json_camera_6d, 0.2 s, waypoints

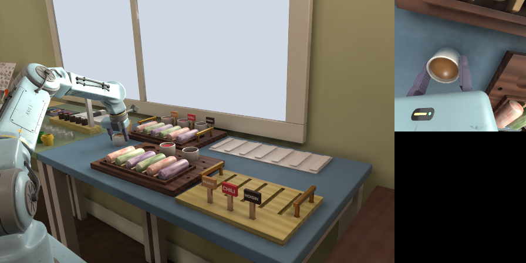R -287 26 1290, 14 85 52, 95 3 -31, 54. Base. Camera 415, -5 -96 -29
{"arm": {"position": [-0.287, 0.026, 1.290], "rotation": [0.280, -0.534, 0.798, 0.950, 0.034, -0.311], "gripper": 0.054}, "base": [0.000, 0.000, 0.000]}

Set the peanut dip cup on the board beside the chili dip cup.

{"arm": {"position": [-0.287, 0.025, 1.290], "rotation": [0.282, -0.537, 0.795, 0.950, 0.041, -0.309], "gripper": 0.051}, "base": [0.000, 0.000, 0.000]}
